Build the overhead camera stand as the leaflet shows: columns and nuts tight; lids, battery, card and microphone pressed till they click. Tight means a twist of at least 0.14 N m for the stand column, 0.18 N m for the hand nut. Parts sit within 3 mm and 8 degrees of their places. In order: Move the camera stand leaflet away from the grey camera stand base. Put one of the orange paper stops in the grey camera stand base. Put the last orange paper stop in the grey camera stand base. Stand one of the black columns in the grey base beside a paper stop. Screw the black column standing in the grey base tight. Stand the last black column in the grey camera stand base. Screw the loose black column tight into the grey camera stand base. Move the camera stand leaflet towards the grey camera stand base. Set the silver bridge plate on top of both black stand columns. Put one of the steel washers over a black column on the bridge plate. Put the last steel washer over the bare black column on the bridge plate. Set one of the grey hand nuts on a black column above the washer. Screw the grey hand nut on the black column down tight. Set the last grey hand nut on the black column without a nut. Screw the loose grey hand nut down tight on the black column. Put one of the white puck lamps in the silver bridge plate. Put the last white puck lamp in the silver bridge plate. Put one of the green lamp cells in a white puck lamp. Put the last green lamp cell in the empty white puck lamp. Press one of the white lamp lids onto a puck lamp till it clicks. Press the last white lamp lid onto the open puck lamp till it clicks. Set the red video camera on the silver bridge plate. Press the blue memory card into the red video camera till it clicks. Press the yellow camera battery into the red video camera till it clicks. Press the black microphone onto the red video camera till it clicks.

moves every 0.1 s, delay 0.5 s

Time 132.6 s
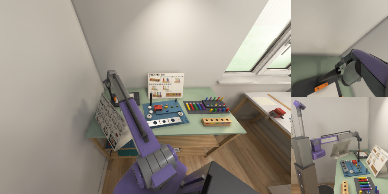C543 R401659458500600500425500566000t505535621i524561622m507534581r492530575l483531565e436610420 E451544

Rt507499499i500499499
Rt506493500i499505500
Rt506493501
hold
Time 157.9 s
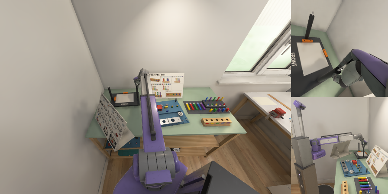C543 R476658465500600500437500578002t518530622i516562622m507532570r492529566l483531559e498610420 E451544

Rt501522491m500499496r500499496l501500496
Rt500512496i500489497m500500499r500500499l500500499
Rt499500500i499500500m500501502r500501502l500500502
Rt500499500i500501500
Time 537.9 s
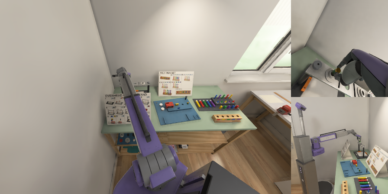C544 R448648469505599514501486599000t515536622i516562622m507533570r492529564l483531556e458605411 E451544

R501498500492500504500
R501498500493500504500
R501499500496500503500
R501499500498500501500
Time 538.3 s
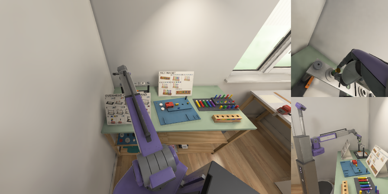C544 R448648469502600505502495600000t515535622i516562622m507533570r492529564l483531556e459602415 E451544

hold
hold
hold
hold
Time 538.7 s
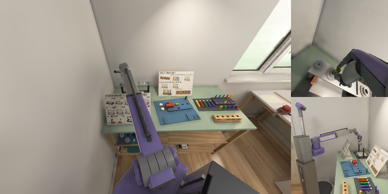C544 R449647469496600495502505600000t515536622i516562622m507533570r492529564l483531556e462600420 E451544

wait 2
R501499499502500500500
R501498499505500500500
R501500499505500500500
R501502499503500500500
R501504500t502511496
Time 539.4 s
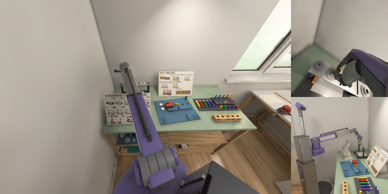C544 R449647469495600493502507600000t515536622i516562622m507533570r492529564l483531556e462599421 E451544

R501505499
R501506499
R501499500
hold
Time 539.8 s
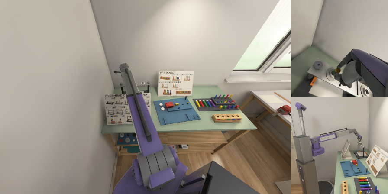C544 R449648469495600498502502600000t515536622i516562622m507533570r492529564l483531556e462600418 E451544

hold
hold
hold
hold
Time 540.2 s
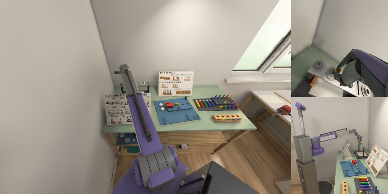C544 R449649469495600499502501600000t516535622i516561622m507533570r492529564l483531556e462602418 E451544

R500497499
hold
R501497499499500502500
R502498499497500503500
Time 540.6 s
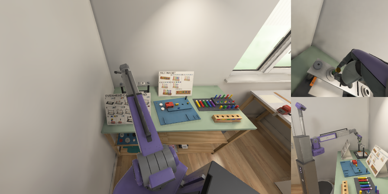C544 R449648469495600499502501600000t516535622i516561622m507533570r492529564l483531556e462601418 E451544

R502498499496500504500
R501499499497500504500
hold
R501499499499500501500
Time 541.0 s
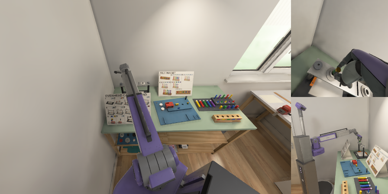C544 R449648469495600498502502600000t516536622i516561622m507533570r492529564l483531556e462601418 E451544

hold
hold
hold
hold
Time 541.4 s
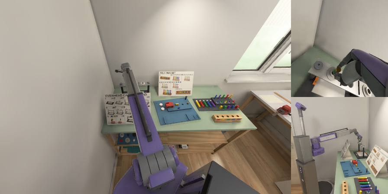C544 R449648469490599494501506600000t516536621i516561622m507533570r492529564l483531556e464600420 E451544

hold
hold
Rt500510497l501500503
hold
hold
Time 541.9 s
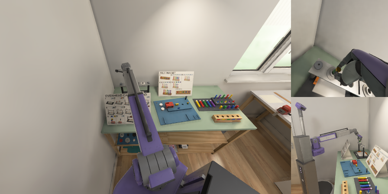C544 R449648469490599493501507600000t516537621i516561622m507533570r492529564l483531556e465600420 E451544

Rl501500503
hold
hold
hold
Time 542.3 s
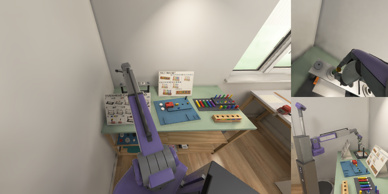C544 R449648469490599493501507600000t516537622i516561622m507533570r492529564l483531557e465600420 E451544

hold
hold
R500499500
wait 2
R500500499
hold
R500500499
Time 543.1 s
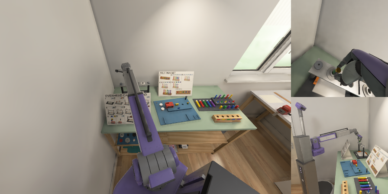C544 R449648469490599493501507600000t515535622i516562622m507533570r492529565l484531558e465600420 E451544

R500500499
R500501499
R501501499
R501501499
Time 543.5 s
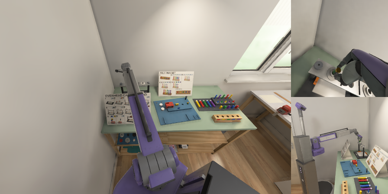C544 R449648469490599493501507600000t515535622i516562622m507533570r492529565l484531558e465600420 E451544

hold
R500501499
R500502499
R500503499
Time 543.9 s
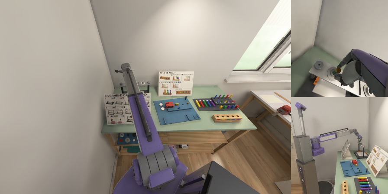C544 R449649469490599493501507600000t515535622i516562622m507533570r492529565l484531558e465601420 E451544

R501503499
R501503499
R501504500
R500504500
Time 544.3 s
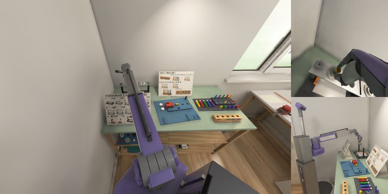C544 R449649469490599493501507600000t515535622i516562622m507533570r492529565l484531558e465601420 E451544

R500503499
hold
R501499499
hold
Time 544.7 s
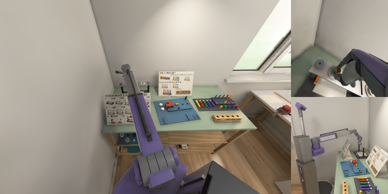C544 R449651469490599493501507600000t515535622i516562622m507533570r492529565l484531558e465603420 E451544

hold
Rt501509497i501492498r500500498l500500502
Rt500503499i500497499r500500499l500500501
Rt500499500i500501500r499500500l501500500
Rr499500500l501500500
Rt500499500r500500499
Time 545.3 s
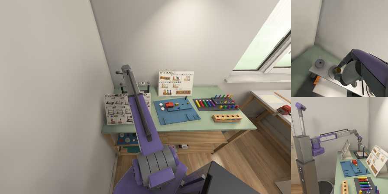C544 R449652469490599493501507600000t515535622i516562622m507533570r492529565l484531558e465604420 E451544

Rt500499500i500501500r500500499
Rt500497500i500503500
Rt500493500i499507501m500500504r500500503l500500502
Rt500492500i499508501m500501505r499501505l500500505
Rm499502511r499501505
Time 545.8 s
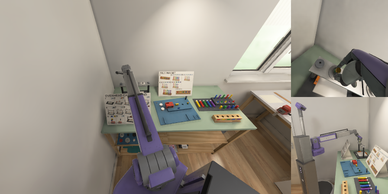C544 R449652469490599493501507600000t515534622i516563622m507533570r492529566l483530558e465604420 E451544

Rm500501506l500502508
Ri500499500m500501504r500501503
Rm500501503r500501503l500501505
Ri500498500r500501503l500500504
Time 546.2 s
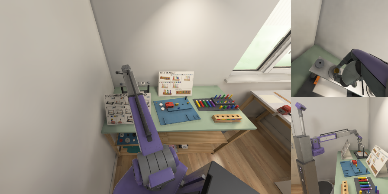C544 R449652469490599493501507600005t515530623i516567623m507533571r492529566l483530558e465604420 E451544

Rm500501503r499501503l500501503
Rm500502505
R501497499r500500502l500501502
R507488496r500500501
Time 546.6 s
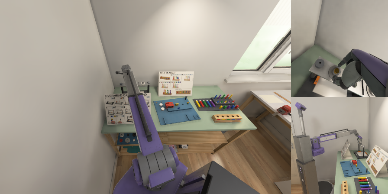C544 R449652469490599493501507600013t515525622i515572623m507534580r492530573l482531566e465604420 E451544

R516480492501500499500
R531486484
R544498478
R550507475500500499500
R552511476
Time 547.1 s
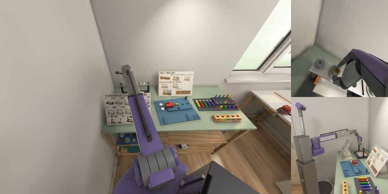C544 R449652469490599493501507600014t515525622i515570623m507536586r491532578l481532570e465604420 E451544

R552512479500500499500
R553513481501500499500
R553513484
R555513485500500498500
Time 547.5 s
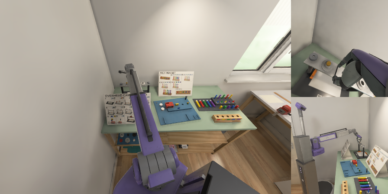C543 R465645461490599494501506600014t515525622i515570623m507537587r491532578l481532570e480598412 E451544

R554512487
R554512488500500498500
R556513490
R556513491501501499500
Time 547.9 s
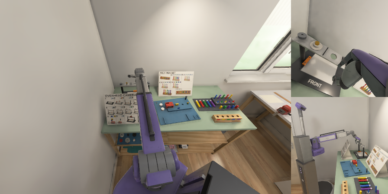C544 R481653455491600495501505600014t515525622i515570623m507537587r491532578l481532570e492605404 E451544

R555513492
R554512493501500498500
R556513494
R555513494500500498500
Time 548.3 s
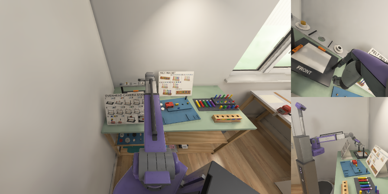C544 R503658449493600496501504600014t515525622i515570623m507537587r491532578l481532570e510610398 E451544

R555513495
R555513495
R555512495501500499500
R556512495501500498500
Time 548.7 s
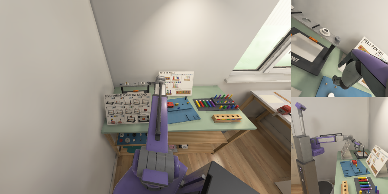C544 R526664446494600497502503600014t515525622i515570623m507537587r491532578l481532570e528615395 E451544

R555512495
R555513495500501498500
R555513495
R555513495501500498500
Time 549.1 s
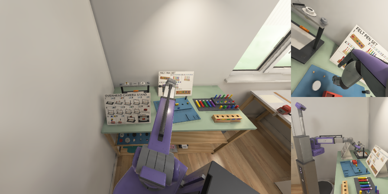C544 R549670444495600497501503600014t515525622i515570623m507537587r491532578l481532570e547619394 E451544

R555513495
R554512495
R555512495501500498500
R553513495
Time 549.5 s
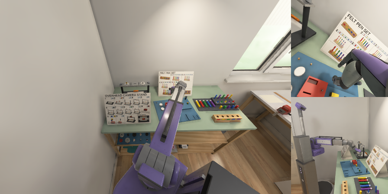C544 R572675442496600498502502600014t515525622i515570623m507537587r491532578l481532570e566624393 E451544

R548515495
R540516496
R525517497
R510517499501501498500
